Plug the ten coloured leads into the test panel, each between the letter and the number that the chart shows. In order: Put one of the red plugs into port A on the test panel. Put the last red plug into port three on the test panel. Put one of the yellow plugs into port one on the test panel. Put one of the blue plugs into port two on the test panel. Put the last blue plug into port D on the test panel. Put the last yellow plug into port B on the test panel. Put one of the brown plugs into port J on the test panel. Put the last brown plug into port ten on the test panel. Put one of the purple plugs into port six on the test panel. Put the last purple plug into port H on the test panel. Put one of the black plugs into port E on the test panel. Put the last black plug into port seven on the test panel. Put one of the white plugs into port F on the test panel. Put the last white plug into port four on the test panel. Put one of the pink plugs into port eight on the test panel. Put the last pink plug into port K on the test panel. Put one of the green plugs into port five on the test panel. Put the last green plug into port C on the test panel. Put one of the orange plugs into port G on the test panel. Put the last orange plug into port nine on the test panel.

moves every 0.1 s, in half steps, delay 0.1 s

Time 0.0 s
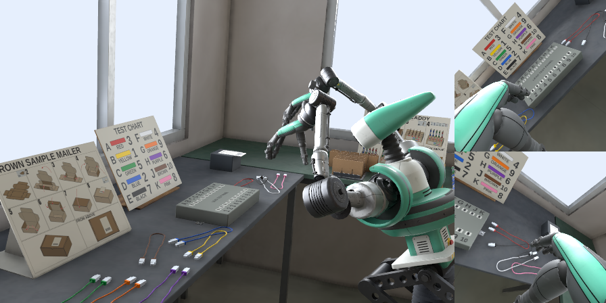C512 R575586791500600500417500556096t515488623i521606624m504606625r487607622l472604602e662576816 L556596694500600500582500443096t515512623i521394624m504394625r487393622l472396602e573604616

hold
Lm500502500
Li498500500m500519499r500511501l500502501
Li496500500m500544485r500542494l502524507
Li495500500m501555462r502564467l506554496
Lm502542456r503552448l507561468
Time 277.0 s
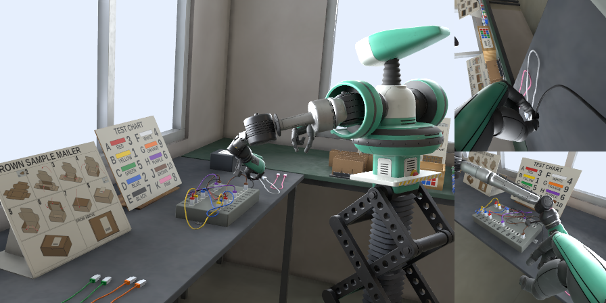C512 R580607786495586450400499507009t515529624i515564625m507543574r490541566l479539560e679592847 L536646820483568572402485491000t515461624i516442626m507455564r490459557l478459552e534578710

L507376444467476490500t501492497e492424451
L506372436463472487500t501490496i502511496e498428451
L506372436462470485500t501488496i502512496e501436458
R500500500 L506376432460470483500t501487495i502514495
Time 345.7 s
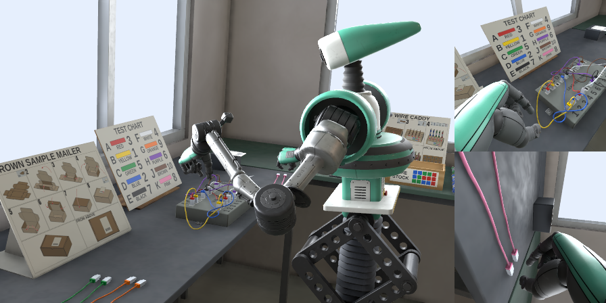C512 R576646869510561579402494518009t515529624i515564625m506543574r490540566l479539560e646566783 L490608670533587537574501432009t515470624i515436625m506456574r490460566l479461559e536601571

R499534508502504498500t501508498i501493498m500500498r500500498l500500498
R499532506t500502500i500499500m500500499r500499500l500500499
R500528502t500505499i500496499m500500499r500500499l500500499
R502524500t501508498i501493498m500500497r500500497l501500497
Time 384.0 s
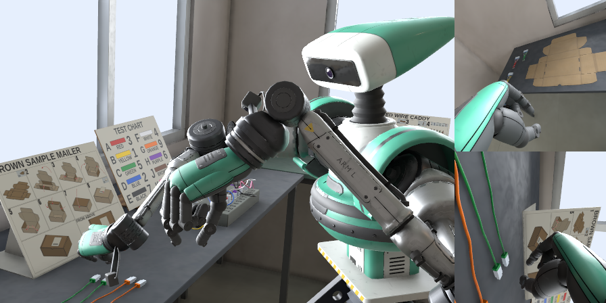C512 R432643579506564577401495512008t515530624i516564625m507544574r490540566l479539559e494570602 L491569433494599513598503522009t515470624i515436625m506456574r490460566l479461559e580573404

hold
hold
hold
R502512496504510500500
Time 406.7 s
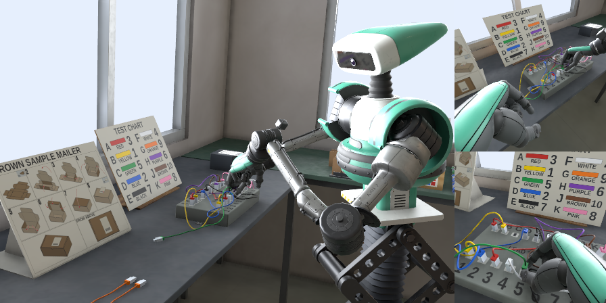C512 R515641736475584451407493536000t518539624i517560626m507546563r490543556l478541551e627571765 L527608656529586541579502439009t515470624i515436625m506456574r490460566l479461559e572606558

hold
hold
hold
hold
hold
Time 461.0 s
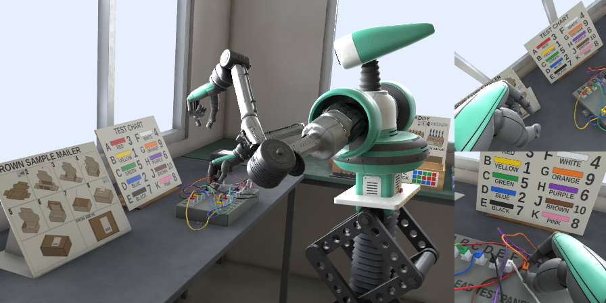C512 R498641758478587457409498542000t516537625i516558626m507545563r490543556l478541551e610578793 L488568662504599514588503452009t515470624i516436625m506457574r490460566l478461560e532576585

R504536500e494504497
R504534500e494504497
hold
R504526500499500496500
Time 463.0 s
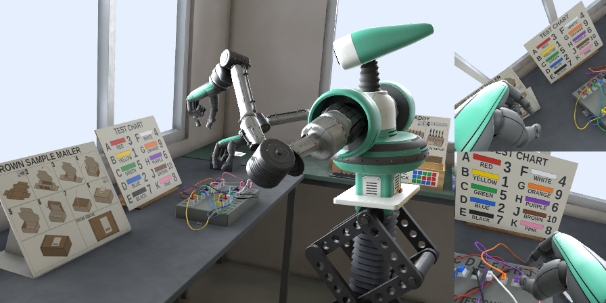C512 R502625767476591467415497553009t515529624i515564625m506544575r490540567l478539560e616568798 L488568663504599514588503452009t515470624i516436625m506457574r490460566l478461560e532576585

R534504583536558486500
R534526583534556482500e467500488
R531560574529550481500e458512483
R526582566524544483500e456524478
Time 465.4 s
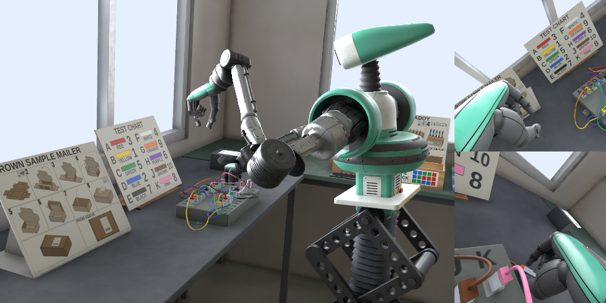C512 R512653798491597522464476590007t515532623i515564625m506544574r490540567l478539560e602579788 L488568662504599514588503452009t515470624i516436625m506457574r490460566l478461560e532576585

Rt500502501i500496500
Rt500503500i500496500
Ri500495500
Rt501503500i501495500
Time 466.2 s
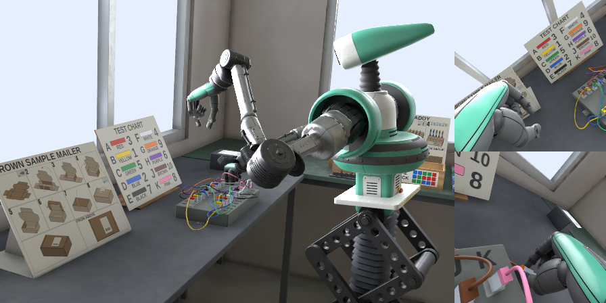C512 R512653798491597522464476590000t515536624i516557626m506544574r490540567l478539560e602579788 L488568662504599514588503452009t515470624i516436625m506457574r490460566l478461560e532576585

Rt502511496i502486494l501500497
Rm500500497r500500497
Rm500500497r500500497l501500497
Rm500500497r500500497
Rm500500497r500500497l501501498
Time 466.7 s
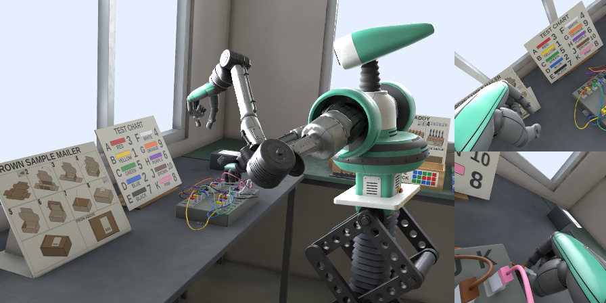C512 R512653798491597522464476590000t515536623i516555625m506544570r490540562l479539556e602580788 L488568662504599514588503452009t515470624i516436625m506457574r490460566l478461560e532576585

Rm500500497r500500497l500500498
hold
R501506504m500500497r500501497l500500498
R501488506
R503466510500494498500m500500497r500501498l500501498
R510452531496476498500t502512496m500500497r500501498
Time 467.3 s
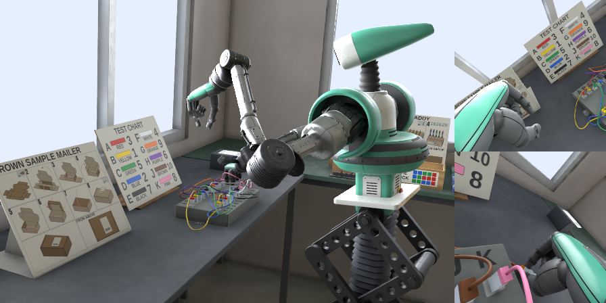C512 R512653798491597522464476590000t515536624i516555625m506544566r490541558l479540553e602579788 L488568662504599514588503452009t515470624i516436625m506457574r490460566l478461560e532577585

R523454555491456495500e578454552
R533470575489440493500e596452552
R534486581487432492500i502489496m500501499r500502499l500501499e592460540
R534498581487430490500e575468526
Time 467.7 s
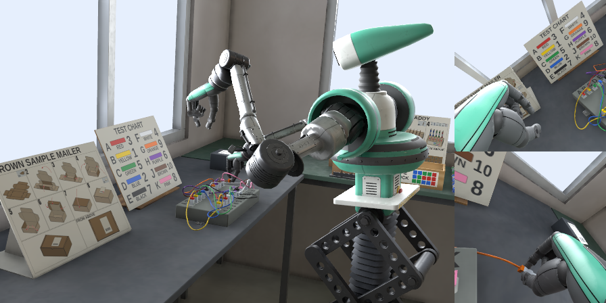C512 R516645807490598515441482579000t515536624i516555625m506544563r490541556l478540551e615572797 L488568663504599514588503452009t515470624i516436625m506457574r490460566l478461560e532577585

R533502579489432491500e548466516
R526506568493442493500e519472508
R519510557497454496500
R517516544497462496500
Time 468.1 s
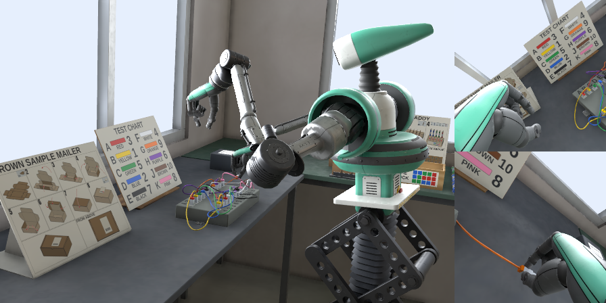C512 R522646822494600504411492545000t515536623i517555625m506545562r490543556l478541551e625565801 L488568663504599514588503452009t515470624i516436625m506457574r490460566l478461560e532577585

R514524536499470496500
R509530525498478498500
R504534513
R503530504
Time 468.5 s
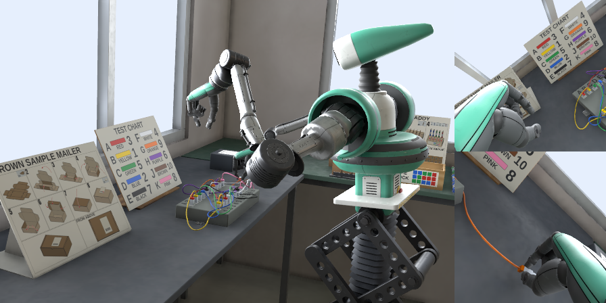C512 R525650830496600501403496525000t515536623i517555625m506545562r490543556l478541551e623568800 L488568663504599514588503452009t515470624i516436625m506457574r490460566l478461560e532577585

R500518500
hold
hold
hold
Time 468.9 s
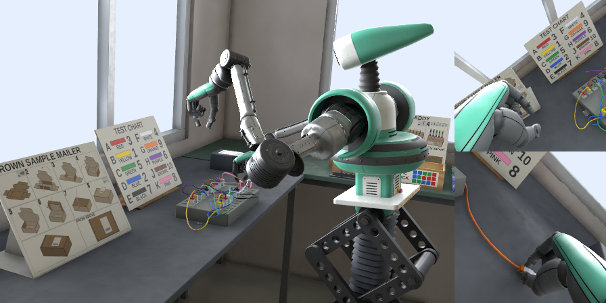C512 R525654830496600501403495523000t515536623i517555625m506545562r490543556l478541551e622571800 L488568662504599514588503452009t515470624i516436625m506457574r490460566l478461560e532576585

Rt501509497i501492497
Rt500503499i500498499
Rt500499500i500501500
Rt500499500i500501500
Rt500498500i500502500
Rt500497500i500502500
Rt500495500i500504500
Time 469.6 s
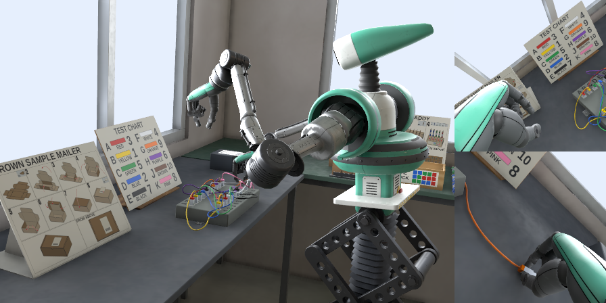C512 R525654830496600501403495523001t515535623i517557625m506545562r490543556l478541551e622571800 L488568663504599514588503452009t515470624i516436625m506457574r490460566l478461560e532577585

Rt500495500
Rt500494501
hold
Rt500495501
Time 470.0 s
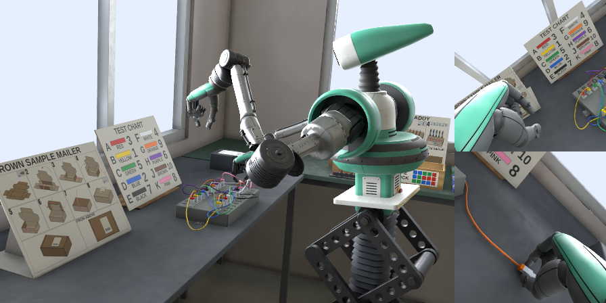C512 R525654831496600501403496523005t515533623i517561625m506545562r490543556l478541551e622571800 L488568663504599514588503452009t515470624i516436625m506457574r490460566l478461560e532577585

Rt500495501
Rt500495501
hold
R502498498
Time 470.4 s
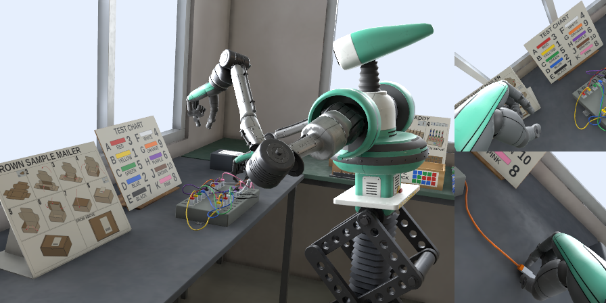C512 R525654831496600501403496523007t515531623i517561625m506545562r490543556l478541551e622571800 L488568663504599514588503452009t515470624i516436625m506457574r490460566l478461560e532577585

R502482498
R502466500t500497501
R500456500t500501500i499502500m500500502r500499502l500499503e509472505
R500460498t500503500m500499507r500498506
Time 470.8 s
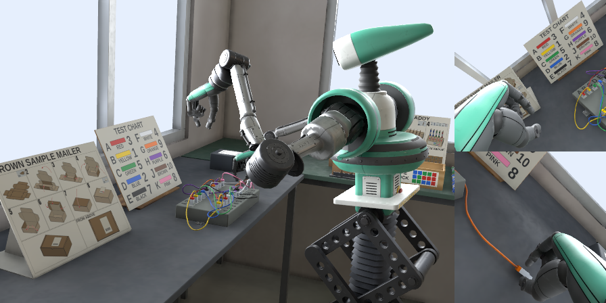C512 R525651831496600501403496523011t515527624i517561625m506545562r490543556l478541551e624569800 L488568663504599514588503452009t515470624i516436625m506457574r490460566l478461560e532577585

R500476500i499502500m500499505r500498504l501498506
R502494500m500499507r500497504l501499503
Rm500501504r500498504
Rl500500502
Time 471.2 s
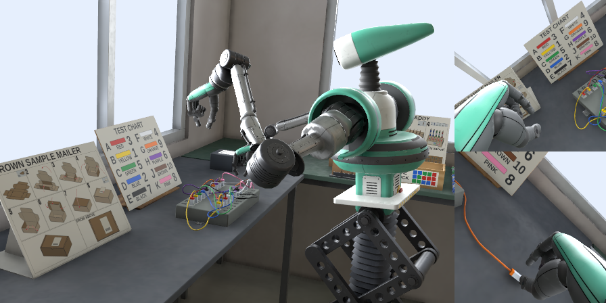C512 R525646830496600501403496523008t515530624i516564625m506544568r490541561l479539556e625566801 L488568663504599514588503452009t515470624i516436625m506457574r490460566l478461560e532576585

Rm500500502
Rm500500502r500500502
Rr500501501l500500502
Rm500500502r500501501
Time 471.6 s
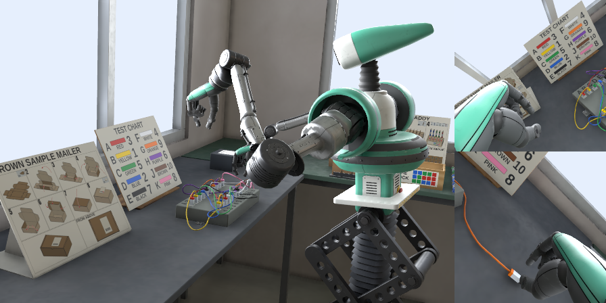C512 R525646830496600501403496523008t515530624i516564625m506544572r490539564l478539558e625566801 L488568663504599514588503452009t515470624i516436625m506457574r490460566l478461560e532576585

Rr500501501
Rm500499501
hold
hold
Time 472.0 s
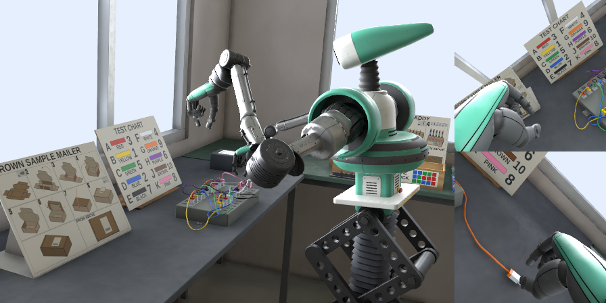C512 R525646830496600501403496523008t515530624i516564625m506544574r491540566l478539559e625566801 L488568663504599514588503452009t515470624i516436625m506457574r490460566l478461560e532576585

hold
hold
hold
hold
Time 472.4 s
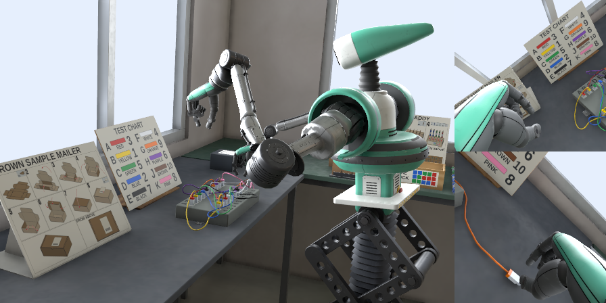C512 R525646830496600501403496523008t515530624i516564625m506544574r491540566l478539559e625566801 L488568663504599514588503452009t515470624i516436625m506457574r490460566l478461560e532576585

hold
hold
hold
hold
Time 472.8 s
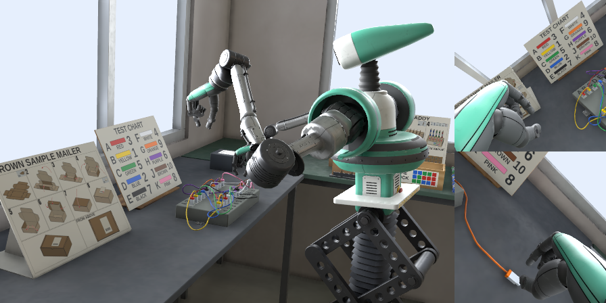C512 R525646830496600501403496523008t515530624i516564625m506544574r491540566l478539559e625566801 L488568663504599514588503452009t515470624i516436625m506457574r490460566l478461560e532576585

hold
hold
R500500496509502495500 L502506514
R499500490519504492500 L506512535
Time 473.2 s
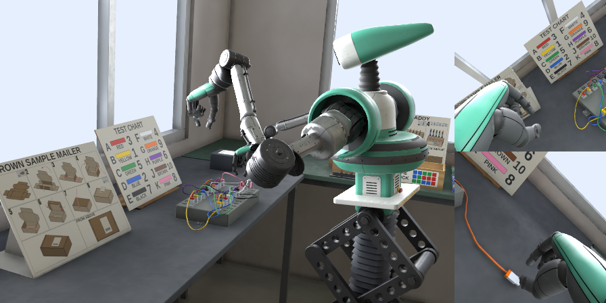C512 R525646830496600501403496523008t515530624i516564625m506544574r491540566l478539559e625566801 L488568663504599514588503452009t515470624i516436625m506457574r490460566l478461560e532576585

R498500484531508490500 L511524560
R500504482540510487500e480470498 L512534578
R498504482548514484500e470484494 L516544597
R496504481555516483500e461500489 L517550609502498500500
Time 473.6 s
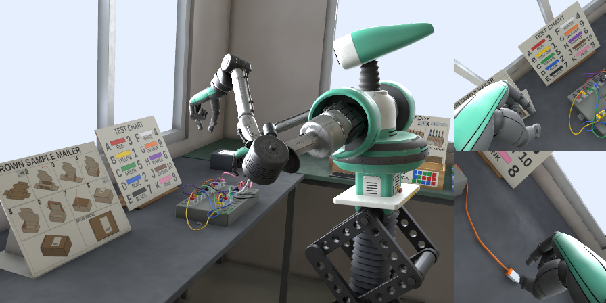C512 R526646829503598521404497527008t515530624i516564625m506544574r491540566l478539559e622561801 L490573673504599513588503452009t515470624i516436625m506457574r490460566l478461560e528576589

R496504481554516485500e453510486 L518552617
R496502483548512486500 L518550615
R500504486538510489500 L519548605
R501502492527508491500 L517542591
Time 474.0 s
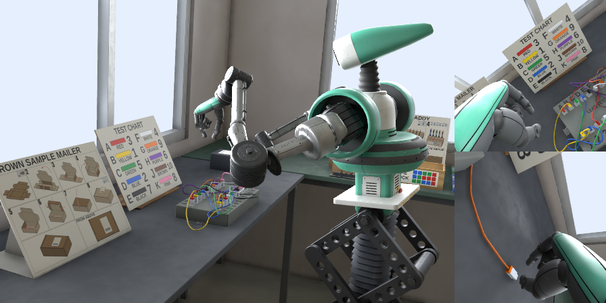C512 R525646827514586550406495535008t515530624i516564625m506544574r491540566l478539559e614561798 L492582694504599513588502453009t515470624i516436625m506457574r490460566l478461560e519583608

L512532568
R500500498 L506522547
L503510525
hold
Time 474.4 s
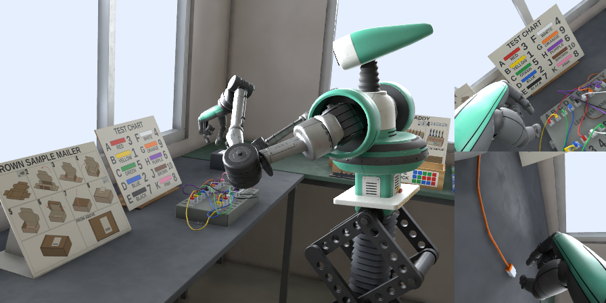C512 R526646826520576562408494538008t515530624i516564625m506544574r491540566l478539559e610563796 L495590712504599513588502453009t515470624i516436625m506457574r490460566l478461560e517587620

hold
hold
hold
R502514502502500500500
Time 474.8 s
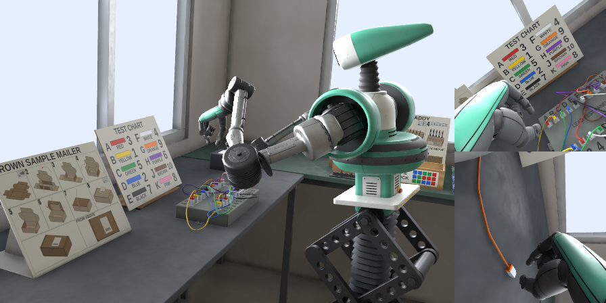C512 R525646825520576562408494538008t515530624i516564625m506544574r491540566l478539559e610563796 L496591713504599514588503453009t515470624i516436625m506457574r490460566l478461560e517588621

R502528502
R502534502
R500530502500500498500
R500528500
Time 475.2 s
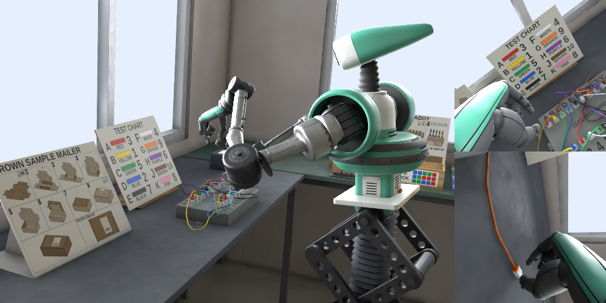C512 R526651826520575562408494538008t515530624i516564625m506544574r491540566l478539559e608566795 L496591713504599514588503453009t515470624i516436625m506457574r490460566l478461560e517588621

R500524500
R502514500
Rt502499501
Rt503499501
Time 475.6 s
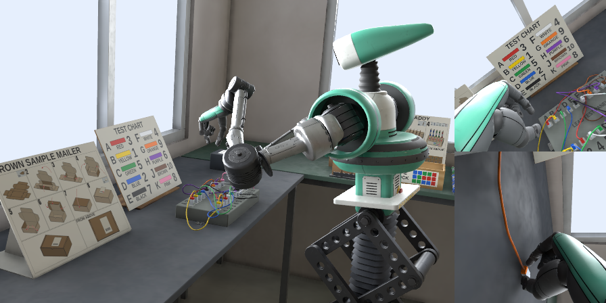C512 R525654826521575563408494538008t512530624i515564625m506544574r491540566l478539559e607568794 L496591713504599514588503453009t515470624i516436625m506457574r490460566l478461560e517588621

Rt504499501
Rt504502500i500498500
R504506502t503504500i500496500
R504504502i500495500
Rt503505500i501494500
Rt503505500i501494500
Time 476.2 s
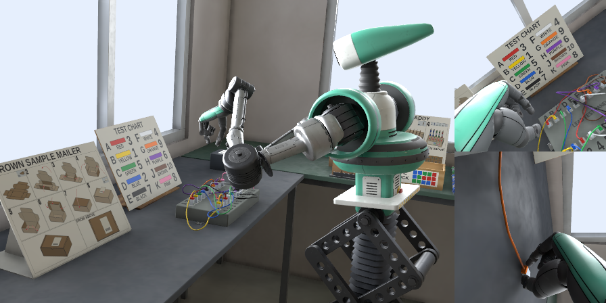C512 R525654826521575563408494538006t512532624i515563626m506543574r491540566l478539559e607568794 L496591713504599514588503453009t515470624i516436625m506457574r490460566l478461560e517588621

Ri501493499
Rt502501500i501496499
Rt502506498i501492497m500500499r500500499
R504502502t503511496i502487495m500500497r500500497l501500497
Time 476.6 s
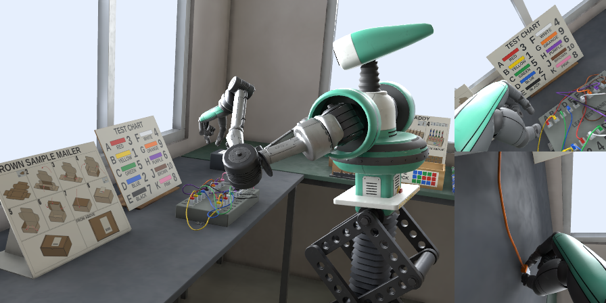C512 R525654826521575563408494538002t513534625i515560626m506544574r491540566l478539559e607568794 L496591713504599514588503453009t515470624i516436625m506457574r490460566l478461560e517588621

R504484502t503515495i503484494e502484502
R502462498498500502500m500500497r500500497
R500432486489500507500t502512496i502488496m500500497r499500497l501501498
R504416468477500509500t502507498i501492498m500500497l501501498
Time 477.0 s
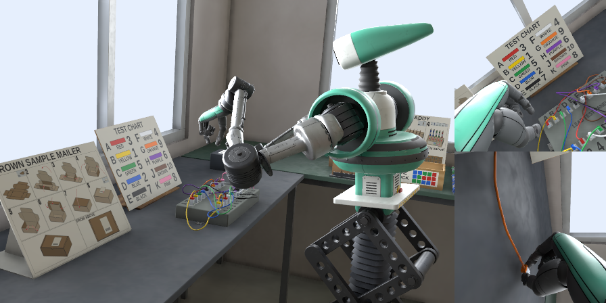C512 R526651826521575562408494538001t514535624i516558625m506544571r491540563l479539556e608565795 L496591713504599514588503453009t515470624i516436625m506457574r490460566l478461560e517587621

R505408446458500517500i501493498m500500497r500500497l500500498
R505414424441500523500t502508498i501491497m500500497r500501497l500500498e578454524
R507418414434500528500t501510497i501489496m500500497l500500498e582466520
R507418412432498528500t501511497i501488496m500500497r500501498l500501498e579476514
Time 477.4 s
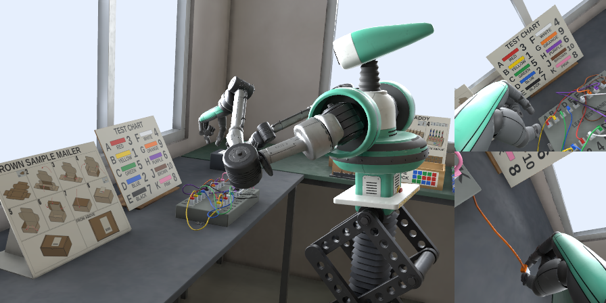C512 R526635815512591540408495539001t514535624i516558626m507544567r490540559l479540554e621557800 L496591713504599514588503453009t515470624i516436625m506457574r490460566l478461560e517587621

R509424412430498528500t501513496i502487496m500500497r500501498e575488509
R505426412430498530500t502515495i502486495l500501499
R505460410430500528500m500501498l500501499
R501490409430498528500r499501499
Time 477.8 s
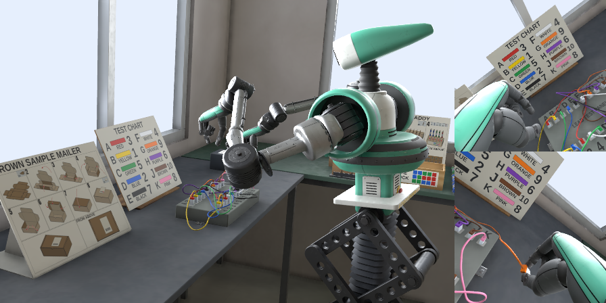C512 R527620795493600494409496541001t513535624i516558626m507544564r490542557l478541552e636553803 L496591713504599514588503453009t515470624i516436625m506457574r490460566l478461560e517588621

R497526409430498528500
R495546411430498528500
R496558417437500524500
R496558431447502522500
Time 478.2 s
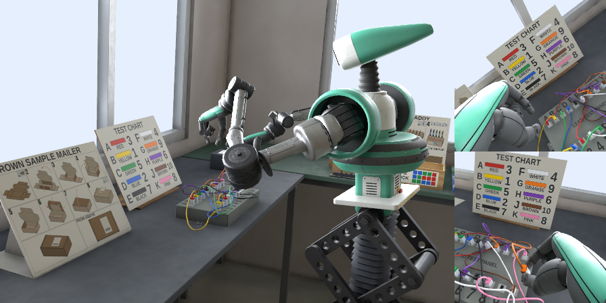C512 R527622775477583449408499540001t514535624i516557626m507545563r490542556l478542551e642560803 L496591713504599514588503453009t515470624i516436625m506457574r490460566l478461560e517588621

R497556457466502514500
R500550484
R500530496t502512496i502488496r500501499
R500512500t501508498i501493498
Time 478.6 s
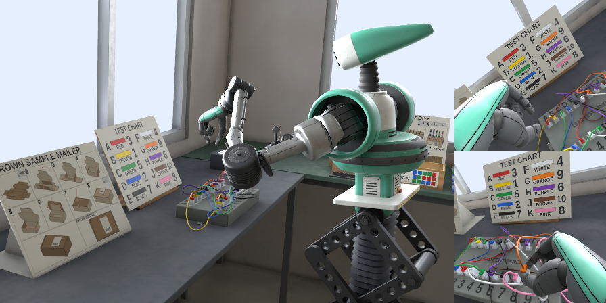C512 R526633765470564430409501541001t514535624i516557626m507545563r490542556l478542551e641571802 L496591713504599514588503453009t515470624i516436625m506457574r490460566l478461560e517588621

Rt502507499m500500501r500501500
Rr500500501l501500501
Ri501492497m500499502r500499502
R498500498502500498500t502508498i502491498
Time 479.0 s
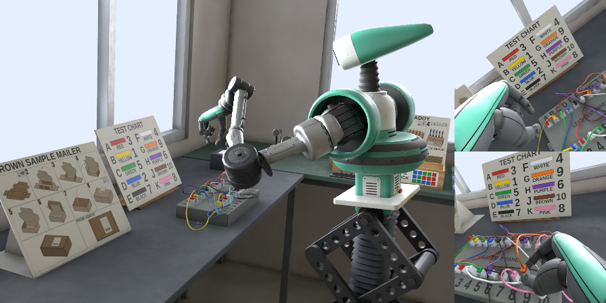C512 R526634765469564430409501541002t514534625i516558626m507545564r490543556l478542551e641572802 L496591713504599514588503453009t515470624i516436625m506457574r490460566l478461560e517588621

R499502494509500495500
R499502492513502494500
R499504494515502492500
R499504494515502492500t501510498i501490497e486486500
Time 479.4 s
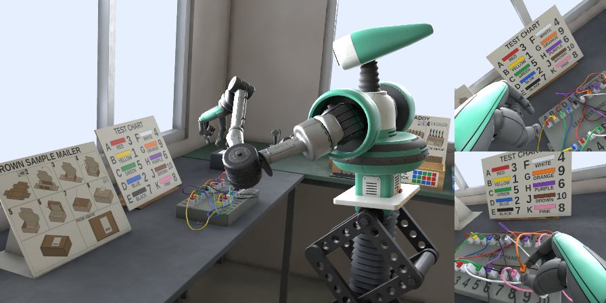C512 R526635764471569433409501541001t514534625i517558626m507544565r490542558l479542552e637566802 L496591713504599514588503453009t515470624i516436625m506457574r490460566l478461560e517588621

R497508494513502492500
R497510496511502495500
R498512498508502497500
R500506500504500499500
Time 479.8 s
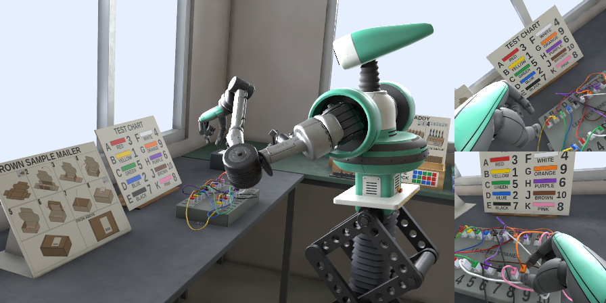C512 R526637763473576440410502543001t514534625i516558627m507544565r490542558l479542552e635566802 L496591713504599514588503453009t515470624i516436625m506457574r490460566l478461560e517588621

hold
hold
hold
R500500500500496498500
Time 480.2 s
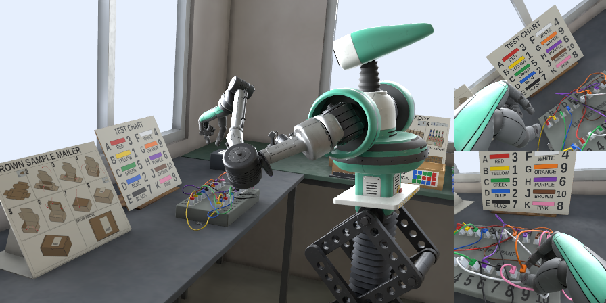C512 R525638763474577442410502543001t514534625i516558627m507544565r490542558l479542552e635566802 L496591713504599514588503453009t515470624i516436625m506457574r490460566l478461560e517588621

R500498502499492496500
R498496504
hold
hold
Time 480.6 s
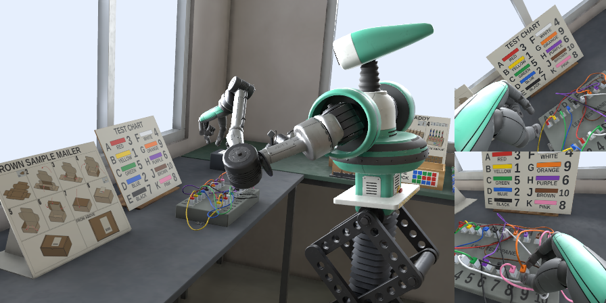C512 R525637764477577441408504540001t514534625i516558627m507544565r490542558l479542552e633563802 L496591713504599514588503453009t515470624i516436625m506457574r490460566l478461560e517588621

hold
hold
R502500500500502500500
R504500502500504500500
R504500502500504500500
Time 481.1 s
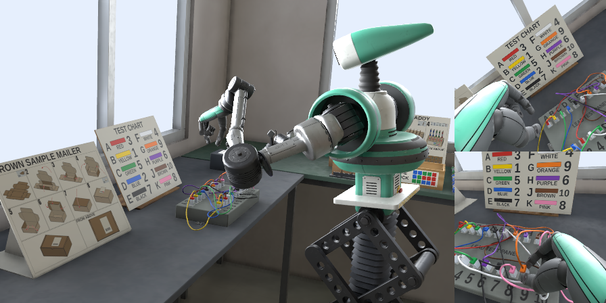C512 R525637764477577441408504540001t514534625i516558627m507544565r490542558l479542552e633563802 L496591713504599514588503453009t515470624i516436625m506457574r490460566l478461560e517588621

hold
hold
hold
R498502498500498500500
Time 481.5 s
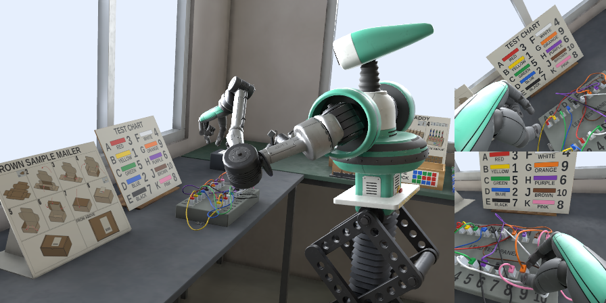C512 R526638764476577441409504542001t514534625i516558627m507544565r490542558l479542552e634564802 L496591713504599514588503453009t515470624i516436625m506457574r490460566l478461560e517588621

R498506498
R498510500500498502500
R500510500
R502508502
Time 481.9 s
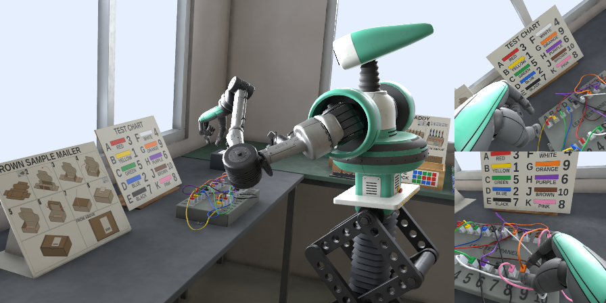C512 R525639764476577440409503540001t514534625i516558627m507544565r490542558l479542552e633564802 L496591713504599514588503453009t515470624i516436625m506457574r490460566l478461560e517588621

R503506504
R503506506t501512496i501488496
R503508506t501513496i501486496m500501499r500501499
R503508504t501515495i502485495l500500499
